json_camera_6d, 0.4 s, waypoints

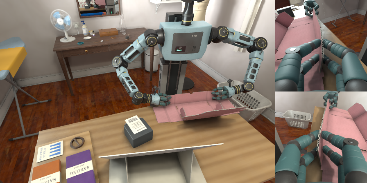R 209 54 1091, 95 5 32, 27 41 -87, 0, tips 19 -6 130, 19 6 129, -19 8 131, -19 -5 130. L 525 24 1122, -96 23 14, 2 -44 90, 0, tips 18 6 130, 19 -6 130, -19 -9 131, -19 4 131. Base. Camera 1520, -2 -80 -60
{"right": {"position": [0.209, 0.054, 1.091], "rotation": [0.178, -0.910, -0.375, 0.274, 0.412, -0.869], "gripper": 0.000, "thumb": [0.019, -0.006, 0.130], "index": [0.019, 0.006, 0.129], "middle": [-0.019, 0.008, 0.131], "ring": [-0.019, -0.005, 0.130]}, "left": {"position": [0.525, 0.024, 1.122], "rotation": [-0.269, -0.867, -0.420, 0.022, -0.441, 0.897], "gripper": 0.000, "thumb": [0.018, 0.006, 0.130], "index": [0.019, -0.006, 0.130], "middle": [-0.019, -0.009, 0.131], "ring": [-0.019, 0.004, 0.131]}, "base": [0.000, 0.000, 0.000]}

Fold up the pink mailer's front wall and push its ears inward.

{"right": {"position": [0.189, 0.062, 1.083], "rotation": [0.236, -0.712, -0.661, 0.105, 0.695, -0.711], "gripper": 0.000, "thumb": [0.019, 0.013, 0.119], "index": [0.019, -0.017, 0.114], "middle": [-0.019, -0.025, 0.108], "ring": [-0.019, 0.022, 0.111]}, "left": {"position": [0.508, 0.031, 1.114], "rotation": [-0.230, -0.674, -0.702, -0.160, -0.685, 0.711], "gripper": 0.000, "thumb": [0.018, -0.014, 0.118], "index": [0.019, 0.022, 0.112], "middle": [-0.019, 0.023, 0.109], "ring": [-0.019, -0.025, 0.111]}, "base": [0.000, 0.000, 0.000]}
